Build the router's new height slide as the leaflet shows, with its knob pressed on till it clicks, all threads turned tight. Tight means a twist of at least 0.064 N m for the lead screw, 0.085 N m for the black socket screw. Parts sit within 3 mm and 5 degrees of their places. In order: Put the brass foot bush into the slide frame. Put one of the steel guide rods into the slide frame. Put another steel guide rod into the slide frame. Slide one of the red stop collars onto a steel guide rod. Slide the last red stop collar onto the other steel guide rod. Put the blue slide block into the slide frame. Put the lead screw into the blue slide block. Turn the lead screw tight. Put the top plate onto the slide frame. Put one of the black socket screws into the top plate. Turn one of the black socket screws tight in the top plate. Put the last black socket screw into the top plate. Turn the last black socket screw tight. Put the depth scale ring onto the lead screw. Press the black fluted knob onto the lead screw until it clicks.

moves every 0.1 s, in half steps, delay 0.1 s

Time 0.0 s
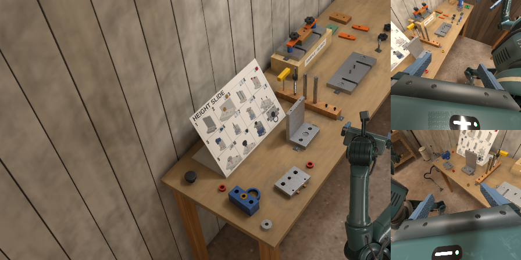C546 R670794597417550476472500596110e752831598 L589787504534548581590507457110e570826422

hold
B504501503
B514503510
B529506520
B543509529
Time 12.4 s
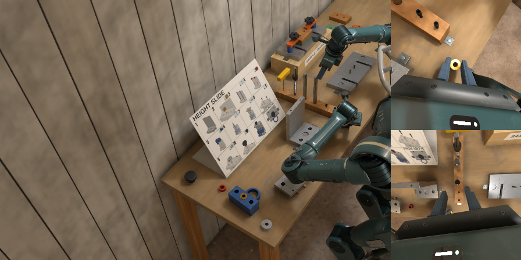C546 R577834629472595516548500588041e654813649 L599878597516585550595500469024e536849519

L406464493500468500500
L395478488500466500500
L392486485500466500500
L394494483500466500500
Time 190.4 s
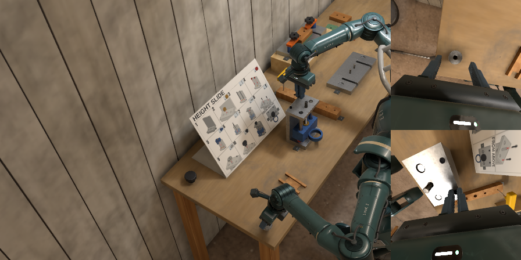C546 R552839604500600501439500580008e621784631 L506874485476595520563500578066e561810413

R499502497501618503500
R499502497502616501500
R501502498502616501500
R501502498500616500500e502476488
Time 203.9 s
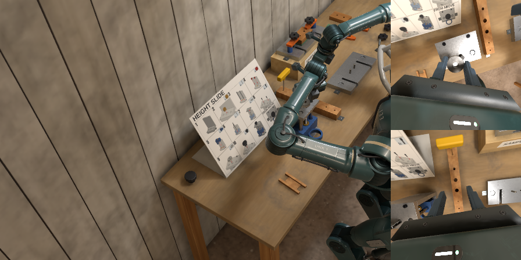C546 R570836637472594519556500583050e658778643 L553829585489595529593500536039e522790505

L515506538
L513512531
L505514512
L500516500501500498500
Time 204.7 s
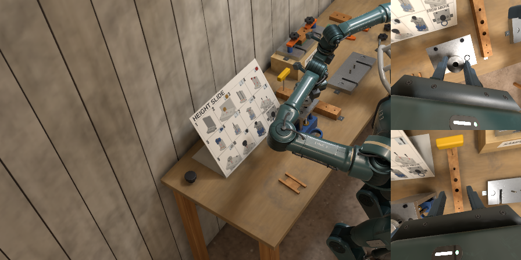C546 R570836637472594519556500583050e658778643 L555834591489595529593499536039e523792511

L500500500
L500502500
L500512500
L500522500
L500524500
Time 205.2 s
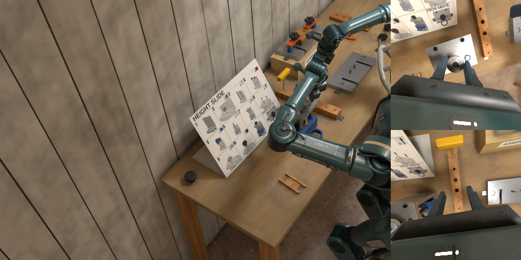C546 R570836637472594519556500583050e658778643 L555835591489595529593499536039e523793511

L500518500
L500510500
L500506500500500500512
hold
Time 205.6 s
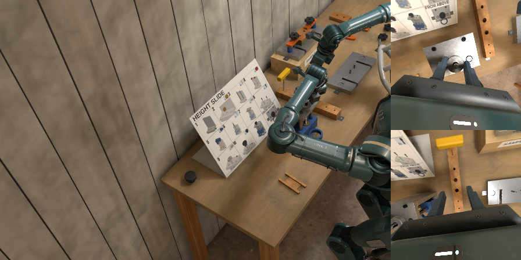C546 R570836637472594519556500583050e658778643 L555838591489595529593499536039e523795511

hold
hold
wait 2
L502480494500500500509e502482494
L501458484500500500525
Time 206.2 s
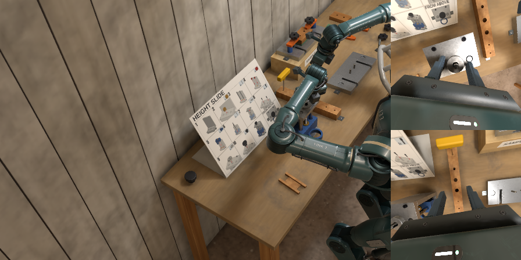C546 R570836637472594519556500583050e658778643 L555839591489595529593499536051e523795511

R500500500 L482446463
L457452443
L432468430502498501500
L420486429502496501500
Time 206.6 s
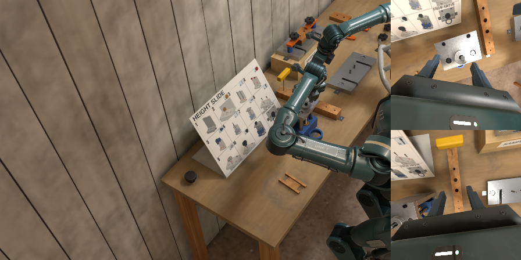C546 R570836637472594519556500583050e658778643 L551829584489595529593500536076e521790503

L412502433502494501500
L409512436502492501500
L410520440501492503500
L407522441503492503500
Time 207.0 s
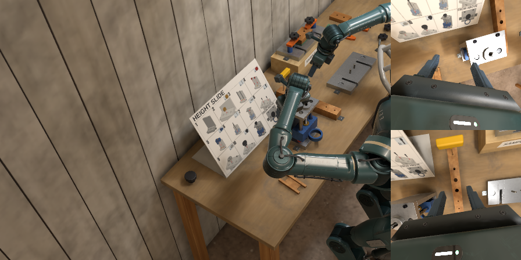C546 R570836637472594519556500583050e658778643 L534829569488594531592499540076e518795483

L407526443503492503500
L408530446504490501500
L407532450503488503500e512520435
L406534452505488504500e514518442
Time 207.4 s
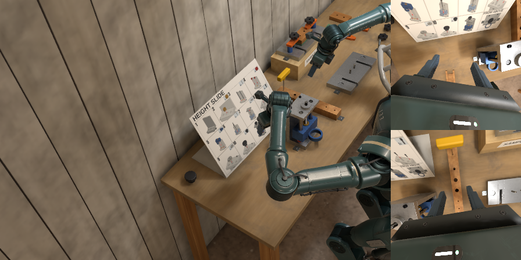C546 R570836637472594519556500583050e658778643 L514834557484593532589499545076e519801467

L404534453505488504500e513520452
L404538453505486504500e513520460
L402538457505484504500
L404540459505484504500
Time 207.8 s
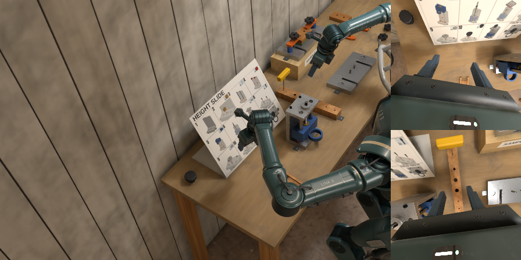C546 R570836637471594519556500583050e658778643 L497841548480592534585499552076e521805456

L405542464505484506500
L403544467506484506500
L401546473506484506500
L400550479506482506500
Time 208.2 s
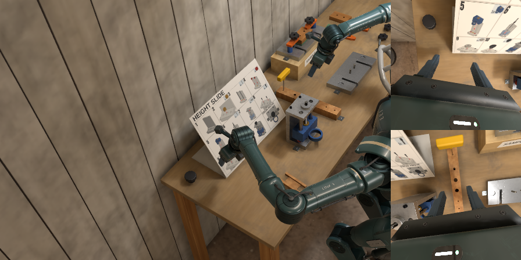C546 R570836637472594519556500583050e658778643 L477849540473590534579500561076e522809453

L401554490506482506500
L403556503506482506500
L410556520506482508500
L423554532504484508500
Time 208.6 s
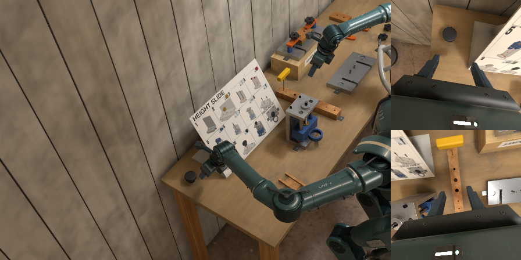C546 R570836637472594519556500583050e658778643 L453862536465587534570500572076e520813459

L444544537503490505500
L464530535503494503500
L484514524
L494506511
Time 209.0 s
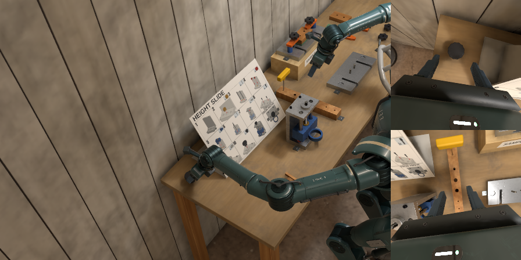C546 R570836637472594519556500583050e658778643 L441871542459585533563500577076e517818472

hold
hold
hold
hold
L492514506500492500500
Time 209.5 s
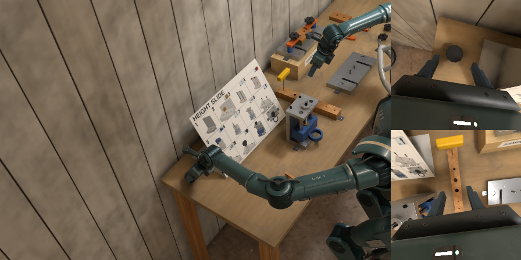C546 R570836637472594519556500583050e658778643 L440872543459585533563500578076e517818474

L482530511500486500500
L477542514500484500500
L477540512500486500487
L482534511500490500500
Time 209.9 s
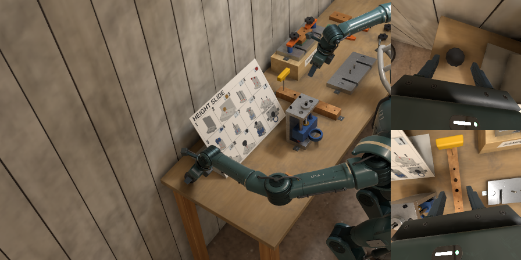C546 R570836637472594519556500583050e658778643 L437877545456585530557500582076e517820479

L484526510
L492514506
hold
hold
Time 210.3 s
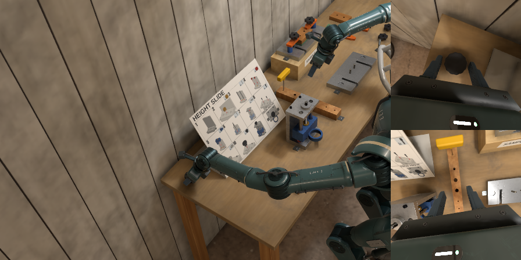C546 R570836637472594519556500583050e658778643 L434882547455585528553500585063e517823486

L498500499500500500460
L498500499500500500460
L500500500500500500460
L502500501500500500460
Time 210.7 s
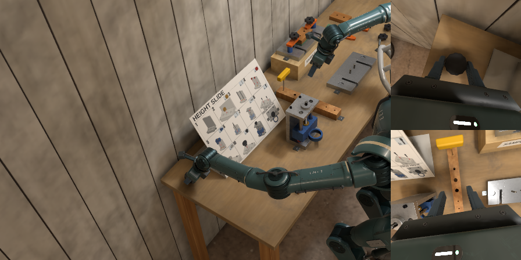C546 R570836637472594519556500583050e658778643 L434882547455585528553500585049e517823487

L500500500500500500490
L500500500500500500490
L500496500500500500490
L500482500
L503464497
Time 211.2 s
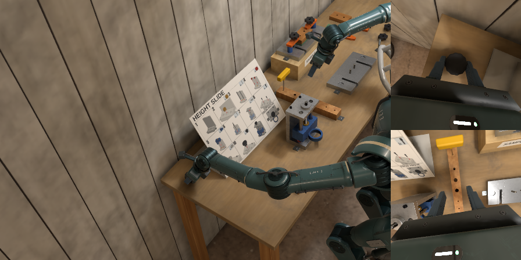C546 R570836637472594519556500583050e658778643 L434882547455585528553500585047e517823486

L519444481e495466450
L539432464500502500500e500454414
L557424459500508500500e505460403
L569420467500512500500e512466409
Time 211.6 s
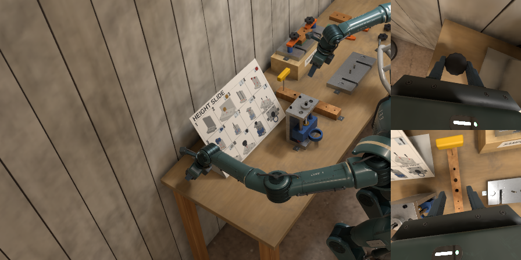C546 R570836637472594519556500583050e658778643 L437872544455584529554500584047e517817477

L577420482500516500500e516470421
L583426495499518497500e515474440
L591432512499522497500e514480456
L595438526501524498500e512480468
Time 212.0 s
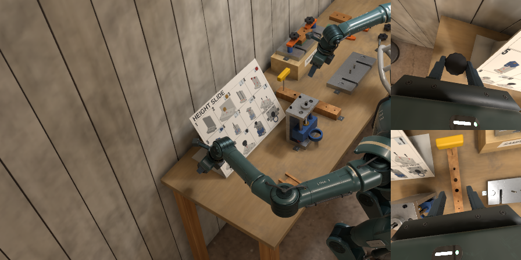C546 R570836637472594519556500583050e658778643 L451858539457584532561501579047e520810460

L597448539501526498500
L595454545500526500500
L596458553500526500500
L596464555501524498500
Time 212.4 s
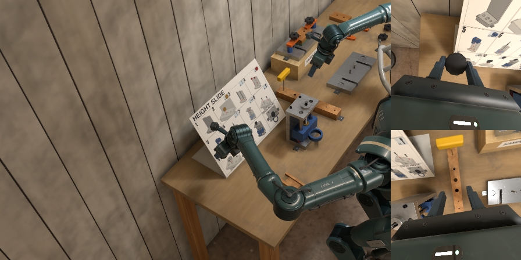C546 R570836637472594519556500583050e658778643 L472844546464584540575500566047e521807456

L595468559499522497500
L592470562500520500500
L593474565500518500500e489480543
L592478562500518500500e489478547
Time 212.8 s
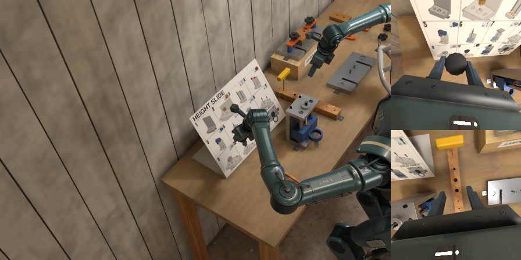C546 R570836637472594519556500583050e658778643 L492837558471585545584500554047e520805461

L593478563500516500500
L591480564500514500500
L592480567500512500500
L591482564501510498500
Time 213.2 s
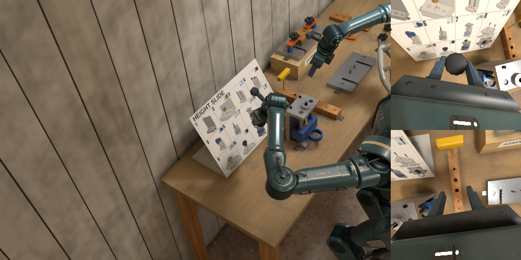C546 R570836637472594519556500583050e658778643 L509833570476585547589501545047e518801472

L592484562501508498500e501476576
L592484562500508500500e506472580
L590486560e512474583
L585486556500504500500e515478580
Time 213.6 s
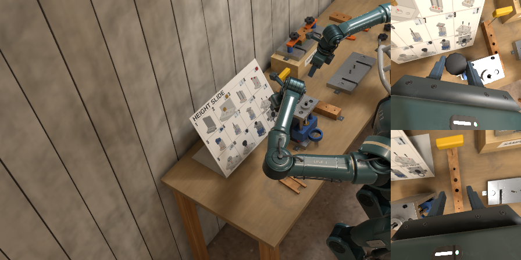C546 R570836637472594519556500583050e658778643 L530829585480585549593500538047e518796488

L566490544e516480564
L545494531e511488543
L524496516
L512498508
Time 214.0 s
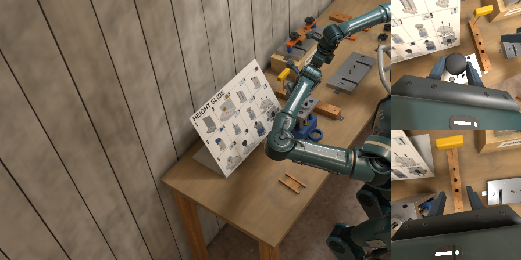C546 R570836637472594519556500583050e658778643 L545827595480585549593501536047e521792502

hold
hold
hold
hold
hold
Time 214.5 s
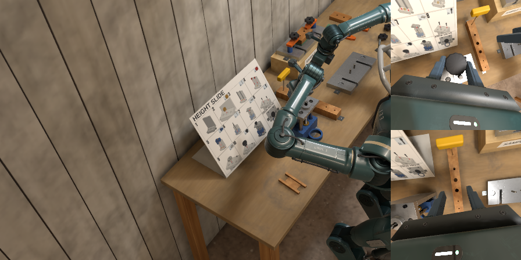C546 R570836637472594519556500583050e658778643 L546827596481585549593500536047e521792504

L518502489
L534502477
L542502473
L537504476
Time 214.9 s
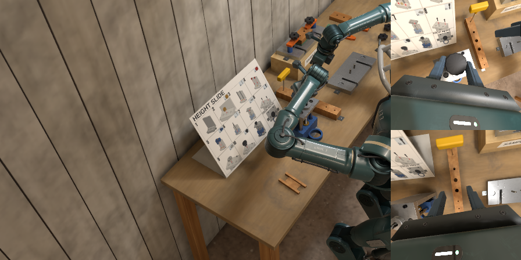C546 R570836637472594519556500583050e658778643 L550827594481585549593500536047e521791503

L524510484
L510514495
L501518498
L500518500
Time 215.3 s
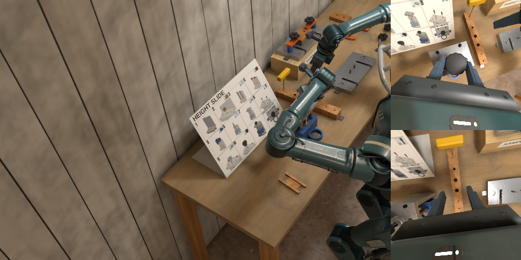C546 R570836637472594519556500583050e658778643 L555829590480585549593500536047e521791503

hold
hold
hold
L500508500
L500516500
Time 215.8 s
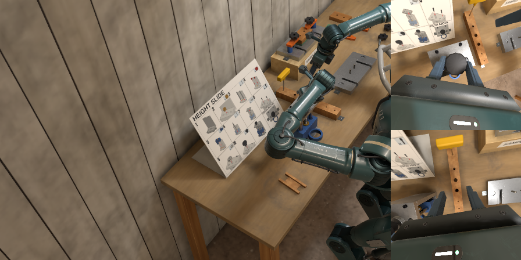C546 R570836637472594519556500583050e658778643 L555831590481585549593500536047e521792503

L500520500
L500520500
L500528500
L498534499
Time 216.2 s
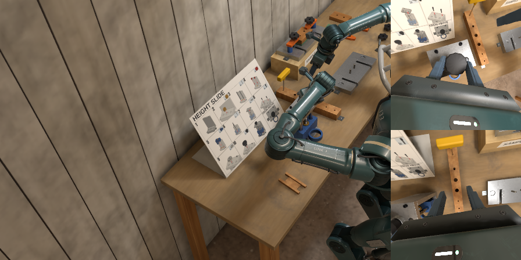C546 R570836637471594519556500583050e658778643 L555833590480584550593500536047e520794503

L498534499
hold
hold
L498516499
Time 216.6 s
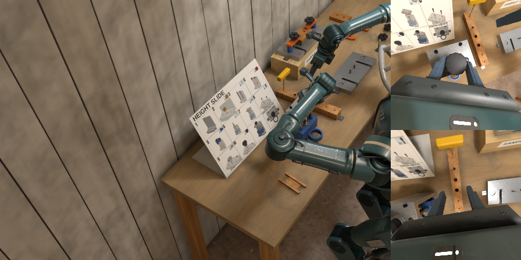C546 R571836637471594520556500583050e658778643 L555833590480583552593500536047e520794503

L498500499
L498496499
hold
L501496498
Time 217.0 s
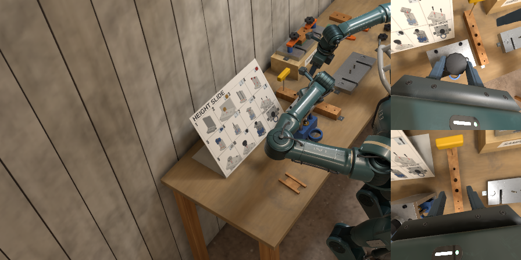C546 R570836637472594519556500583050e658778643 L555833591481585550593500536047e520794503

hold
L500500500500500500500
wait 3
L500500500500500500513
hold
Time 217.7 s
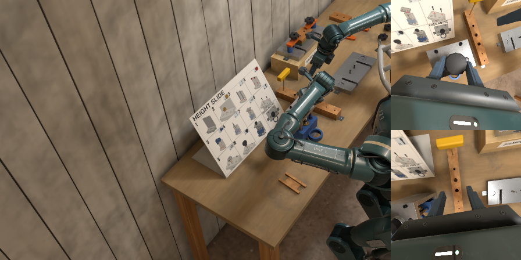C546 R570836637472594519556500583050e658778643 L555833591481585550593500536047e520794504

hold
hold
L501498498500500500508
L504480487
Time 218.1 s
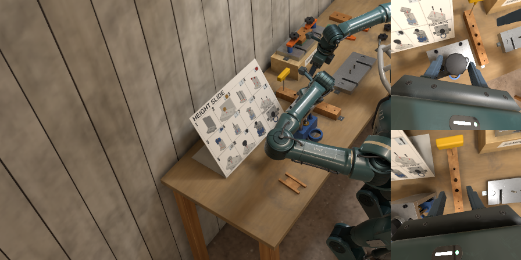C546 R570836637472594519556500583050e658778643 L555833591481585550593500536060e520794504

L509454471499500502507
L516438455
L522434444
L524438438
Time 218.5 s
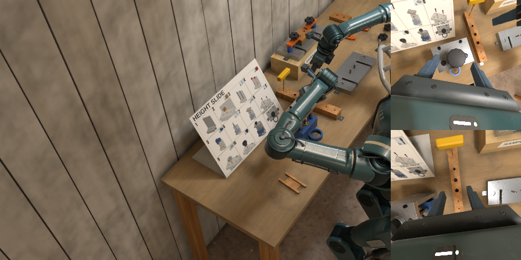C546 R570836637472594519556500583050e658778643 L557825585481585550593500536076e521790500

L522442438
L518454449
L513464464
L506480481
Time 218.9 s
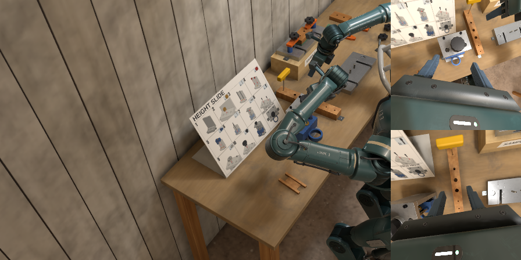C546 R570836637472594519556500583050e658778643 L561814574480584550593500536076e521783493

hold
hold
hold
hold
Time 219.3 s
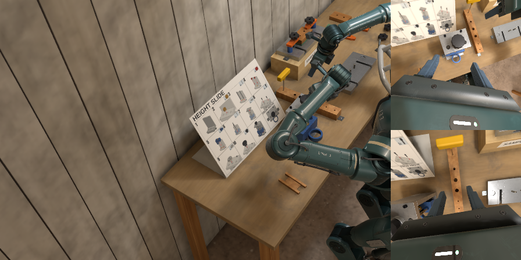C546 R570836637472594519556500583050e658778643 L562810570481585550593500536076e522782492

hold
hold
hold
hold
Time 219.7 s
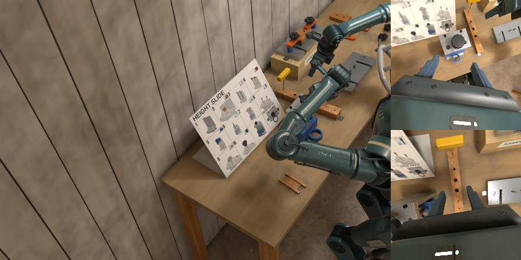C546 R570836637472594519556500583050e658778643 L562810571481585550593500536076e522782492

hold
hold
hold
hold
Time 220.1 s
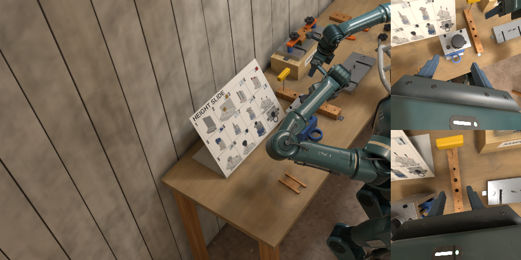C546 R570836637472594519556500583050e658778643 L562810571481585550593500536076e522782492

done
